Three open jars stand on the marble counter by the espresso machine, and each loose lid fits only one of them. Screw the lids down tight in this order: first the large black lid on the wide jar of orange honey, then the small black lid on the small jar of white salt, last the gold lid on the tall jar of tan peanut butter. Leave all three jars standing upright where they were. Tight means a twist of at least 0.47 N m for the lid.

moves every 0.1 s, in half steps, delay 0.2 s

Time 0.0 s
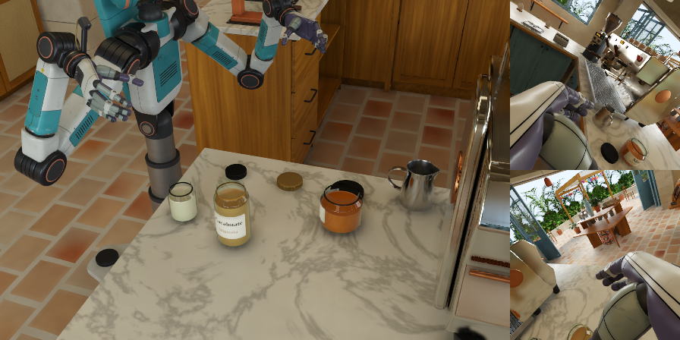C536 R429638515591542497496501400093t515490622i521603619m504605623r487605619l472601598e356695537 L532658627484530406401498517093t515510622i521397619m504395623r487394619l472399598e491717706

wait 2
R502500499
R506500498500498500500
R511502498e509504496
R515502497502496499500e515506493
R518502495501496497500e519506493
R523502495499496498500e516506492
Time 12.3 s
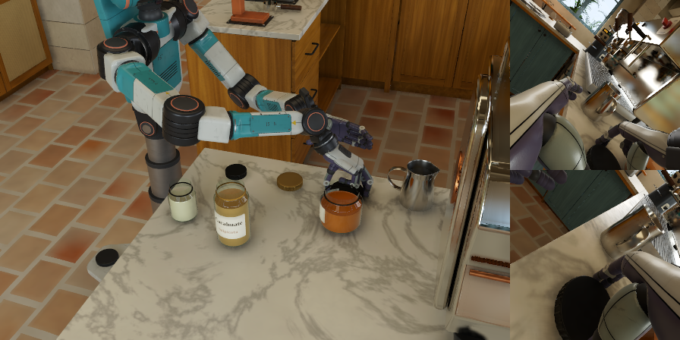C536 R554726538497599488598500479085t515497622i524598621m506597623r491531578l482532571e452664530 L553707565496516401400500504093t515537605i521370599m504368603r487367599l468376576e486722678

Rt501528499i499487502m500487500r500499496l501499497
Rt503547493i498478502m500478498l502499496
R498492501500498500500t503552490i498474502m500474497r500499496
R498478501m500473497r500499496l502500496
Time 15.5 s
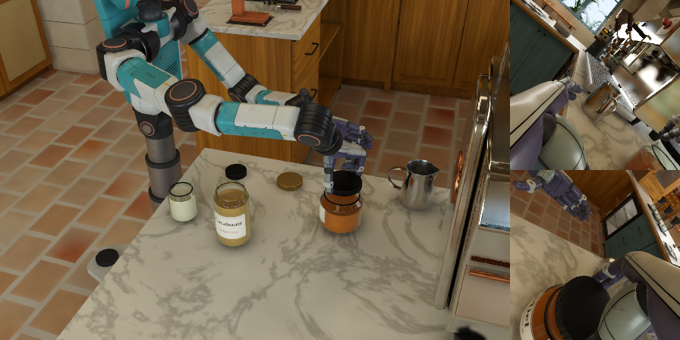C536 R546698510508599491573500568081t515501623i524596621m506596623r492529564l483531556e456655533 L553707565496516401400500504093t515537605i521370599m504368603r487367599l468376576e486722678

hold
hold
R498502501t502544491i497475502m501474497
R497504502
R498506501
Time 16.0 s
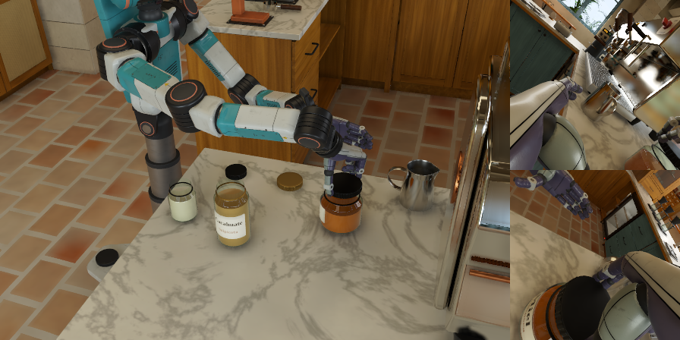C536 R546699510508599491573500568081t515501623i524596621m506596623r492529564l483531556e457656533 L553707565496516401400500504093t515537605i521370599m504368603r487367599l468376576e486722678

R500508500
R498510501
R498514501
R500522500
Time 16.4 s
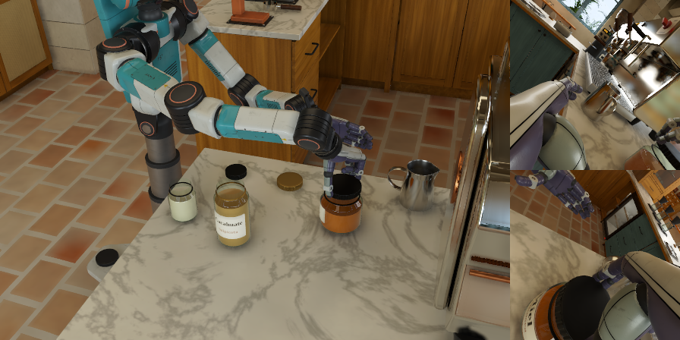C536 R546700510508599491573500568081t515501623i525597621m506596623r492529564l483531556e456657533 L553707565496516401400500504093t515537605i521370599m504368603r487367599l468376576e486722678

R499528498501504502500
R501528497501526502500e464512473
R501528497503550501500t505545490i498475502m500474497e435512454
R501526497503562498500
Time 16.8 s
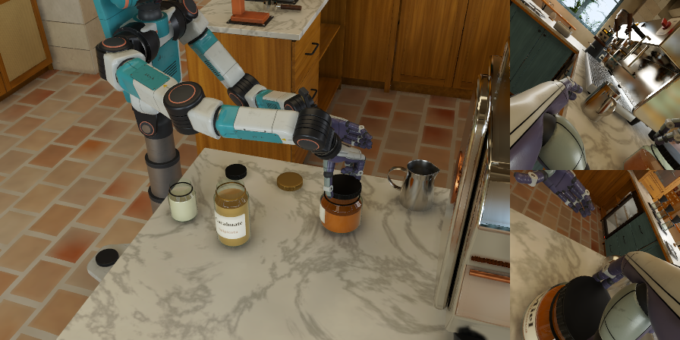C536 R546701510508599490574501567081t513501623i525597621m506596623r492529564l483531556e456658532 L552707565496516401400501504093t515537605i521370599m504368603r487367599l468376576e486722678

R501524497503568498500t510546490m498472497
R499522498503574498500t513546490i496474502m498470497 L502500499
R500516500503580498500t509547489m499471497
R499516498501584502500t505546490i496475502m500473497e494502499
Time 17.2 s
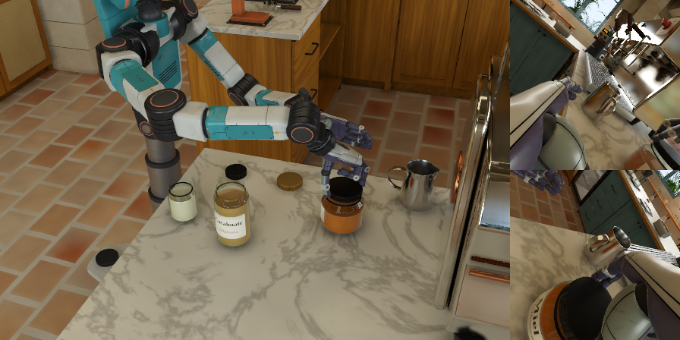C536 R546702510503599487595501530080t507502622i526596621m507597623r492529564l483531556e444657524 L553707565496516401400500504093t515537605i521370599m504368603r487367599l468376576e486722678

R501516497501586502500t503544491m500474498e513516509
R501516497501590502500t503542492i497476503
R500516496500600504500t503540492i497478502m500476498
R498516494500608504500t503537494
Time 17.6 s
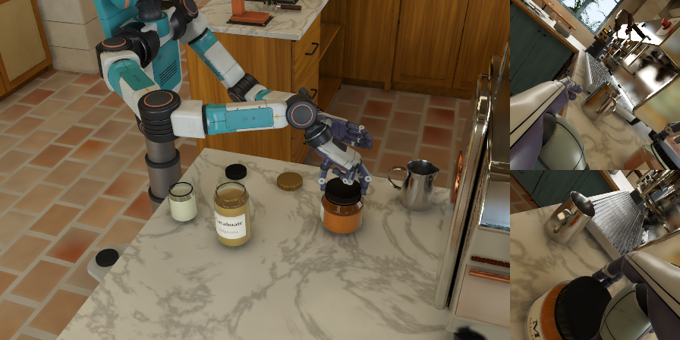C536 R547702510498599489595499470080t509502623i526597621m506597622r492529564l483531556e442657523 L553707565496516401400501504093t515537605i521370599m504368603r487367599l468376576e485722678

R496516493500610504500t502535495i497481503m501478499
R494514494500600504500t502534495m501479499
R492514495500582504500t502534495
R492514495502568503500t502534495
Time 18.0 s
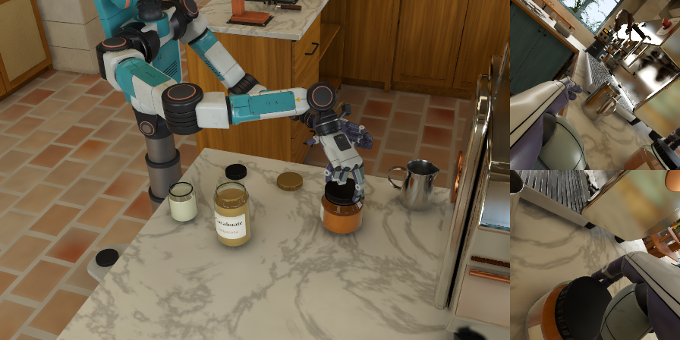C536 R547703510491599494547499412081t508501623i527596621m507597622r492529564l483531556e456657532 L553707565496516401400500504093t515537605i521370599m504368603r487367599l468376576e485722678

R493514497502560503500t502538494i496480503m498477499
R492508498503540505500t503546490i496476502m498474497
R491502501502518503500t504548489i496475502m498473497
R492500498m499472497
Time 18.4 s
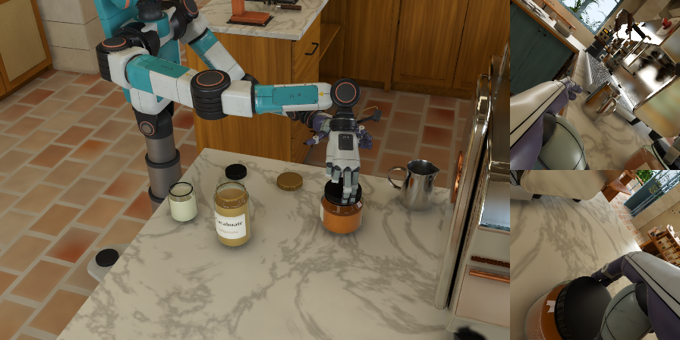C536 R547703510489599499496499400081t507501622i527596621m509597622r492529564l483531556e471656549 L553707565496516401400500504093t515537605i521370599m504368603r487367599l468376576e485722678

Rt506547490
Rt507546490
R496502500t506543492i496477502m498474498
Rt506541493i496478502m498475498
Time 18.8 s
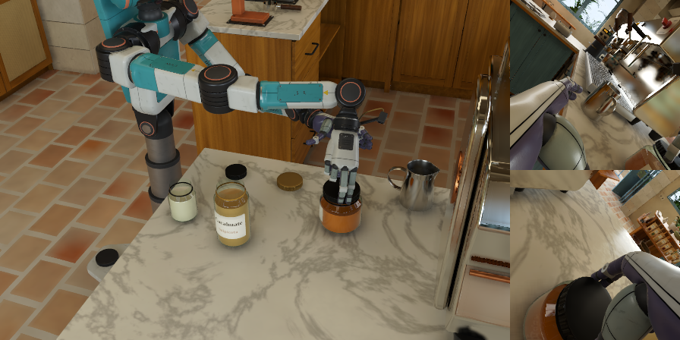C536 R546702509488599500488499401080t505502622i527596621m509597622r492529564l483531556e474655553 L553707565496516401400500504093t515537605i521370599m504368603r487367599l468376576e485722678

Rt506542492 Li500501501m500501501r500501501l501501501
R496496500t508550488i495473502m498470497 Lt500496502i500505504m500504504r500505504l502503505
R496488500t508551488 Lt500496503i500505505m500505505r500505505l502504505
R497478514503498501500t508551487m498469496 Lt500495503i500505504m500505504r500505505l502506507
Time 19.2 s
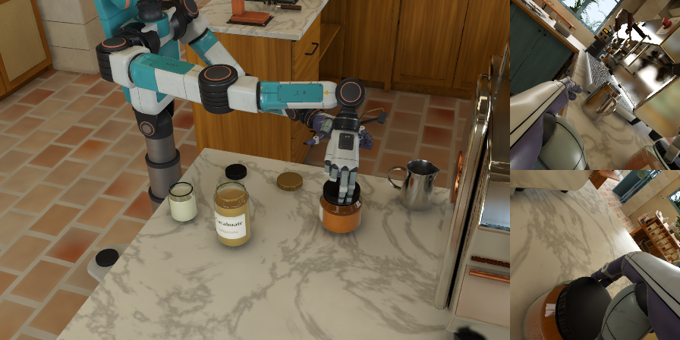C536 R547702510488599500488499401080t505502622i527596621m508597622r492529564l483531556e473655552 L553707565496516401400500504093t515537605i521370599m504368603r487368599l468376577e486722678

R500470533503494501500 Lt500494504i500504504m500505505r500504504l501503504
R505470556500490500500e491486487 Li500505504m500505504r500505504
R510474575500488500500e496488493 Lt500498501i500501500m500501500l501501502
R511484583500486500500e498494497 Lt501488507i500506503m500504501
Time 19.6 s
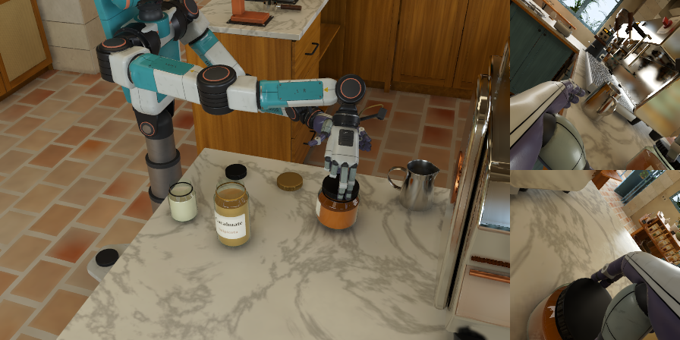C536 R547700513488599501490500400079t505502622i526595622m508597623r492529564l483531556e472655551 L553708564496516401400500504093t515532609i521376604m504374608r487373605l470382584e486722678

R510490586500486500500e505498504 Lt500499501i500501501m500501501
R507494578501488502500e504498509 Lt500493504i500503502m500502501
R508498568503488501500 L498498501t501484508i500507504m500505503
R507506548 L497510488t500504499i500499500m500500501
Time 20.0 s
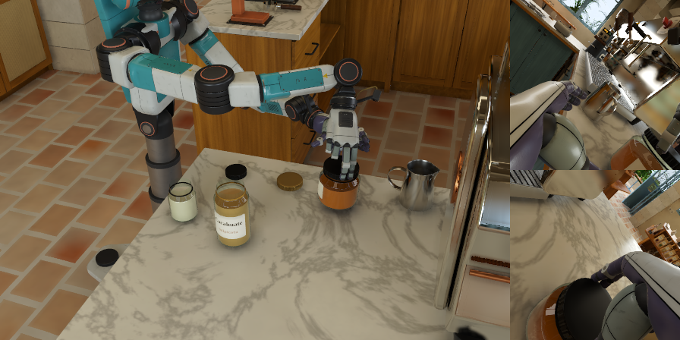C536 R549698530488599499501499400079t505502622i526595622m508597623r492529564l483531556e471654549 L553708565496516401400500504093t515523614i521381608m504378611r487377608l471383586e486722678

R503516527500496500500 L497526469498500501500t500497502i500501501m500501501
R499514510 L495536448t500512494i500495498m500497499
R497506502 L495534432
R498500501 L493524431i500498499e495480437
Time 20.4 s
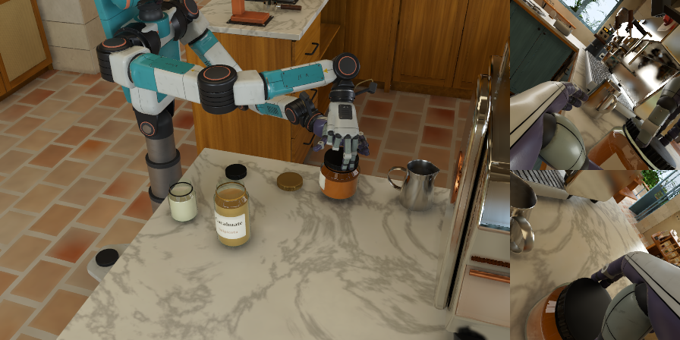C536 R551701541488599499507500400079t505502622i526595622m508597623r492529564l483531556e473656551 L553710561496515401400500504093t515521616i521382609m504379612r487377608l471383586e485722675

Rt510551487 L496512438e504474447
L499504453e506478461
L498502468e503486472
L499500484e501492483
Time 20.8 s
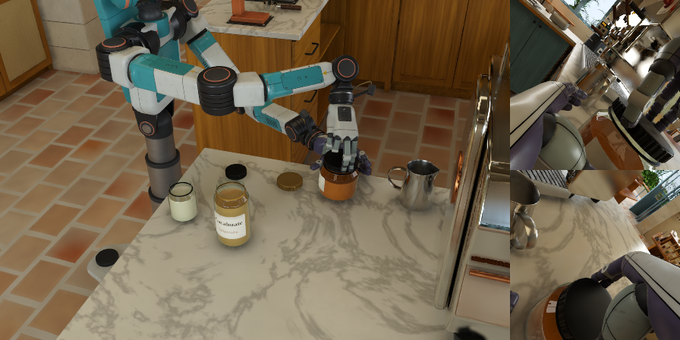C536 R551702541488599499507500400079t504502622i526595622m508597623r492529564l483531556e473656551 L552716547496515401400500504093t515527613i521380608m504378612r487377608l471383586e484718662

Le498496494
L499498498
Lt500498502
R498504501t510544491i496477502m499473497 Lt500498501i500501501m500501501r500501501l500501501
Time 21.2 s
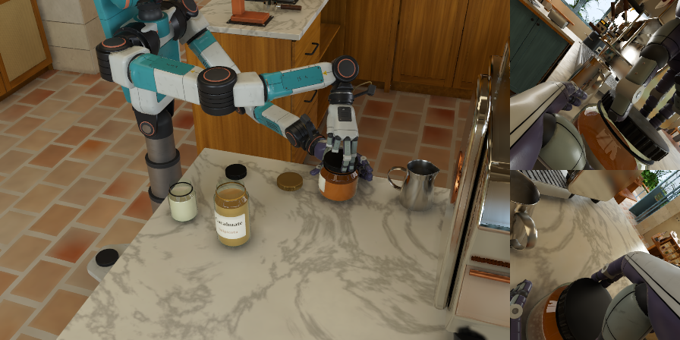C536 R551702541488599498507499400079t504502622i526595622m508597623r492529564l483531556e473656551 L552716543496515401400500504093t515529612i521380608m504378612r487377608l471383586e485716659

Rt504519500i498491502m500489500 Lt500499501i500505504m500504504r500504503l501504504
Rt501500500i500501500m500501500r500500499 Li500508506m500508506r500508506l501507507
R500500500t500499500r500500501 Li500510507m500510507r500510507l501510508
Ri500501500m500501500r499500500 Li500511507m500511507r500511507l500510508
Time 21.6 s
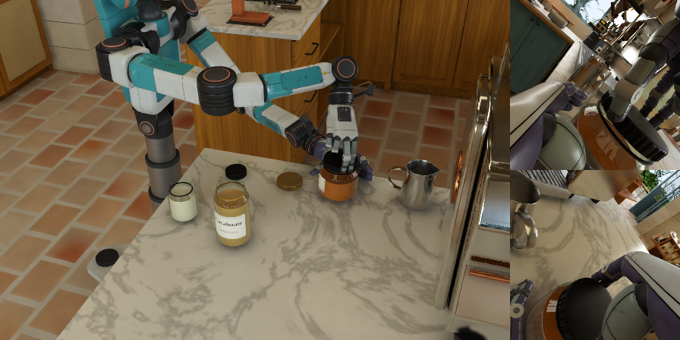C536 R550702541488599498507499400080t504502622i526596622m508597622r492529564l483531556e473656551 L552716543496515401400500504093t514530611i521381609m504379613r487378609l471384587e484716659

Rt501501500m500501500r499500500 Li500511506m500511506r500511506l500510507
R500500500t501500500i500502499m500502500r500500499 Li500511505m500512504r500511504l500509506
R499504498503484491500t503496499i500505498m500506500r500500502l500500502 Li500506502m500511501r500511502l501508505
R496508498505464478500t509490499i499507497m499506500r500501507l500500505 Li500504501m500505500r500507501l500502501
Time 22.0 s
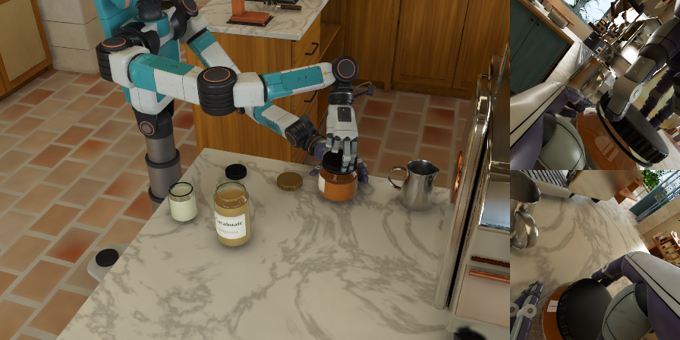C536 R550702541488599499507500400085t503499622i526597621m508599622r492529565l483531557e473656551 L552717542496515401400500504093t513530612i521394618m504392622r488391617l471396597e484716658

R492506495504436481500t512488499i498505498r499501506l499501510 Li500504501m500504500r500504500l500501501
R494504499505408492500t508493500l500500506e422504419 Lt502491505m500500501r500503500l500502501
R499500503503394498500t504499501r499501507l500501505
R500498500502392499500r500500505l500502504 Lm500499500r500502500
